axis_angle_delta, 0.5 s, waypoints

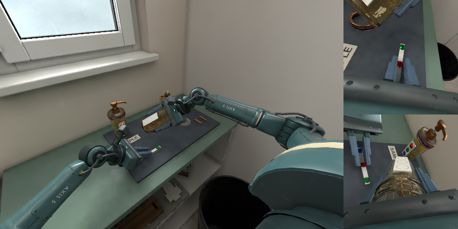R 553 -235 117, 46 67 -58, 78 0 62, 65. L 488 -161 35, 15 -80 -58, -98 -18 0, 15. Base. Head -31 36. Camera 105 -45 501, 69 -42 -59, -51 -86 0

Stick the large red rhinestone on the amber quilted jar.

right position: -0.7 -2.2 -0.9; rotation: 0.83 0.36 -0.43 27.6; gripper: 5.8
left position: 0.0 0.0 0.1; rotation: -0.59 -0.38 0.71 0.7; gripper: 0.0
base: 0.0 0.0 0.0
